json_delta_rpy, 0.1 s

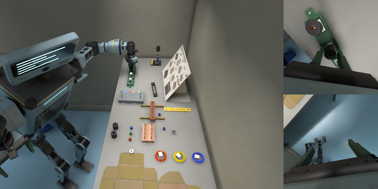R 341 -364 279, 0 0 -100, 0 -100 0, 110. L 236 737 53, 0 1 -100, 95 -32 0, 43. Base. Camera 968 -504 983, -35 68 -65, 89 45 0

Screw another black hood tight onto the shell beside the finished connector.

{"left": {"rotation": {"roll": -0.1, "pitch": 0.0, "yaw": 11.8}}}
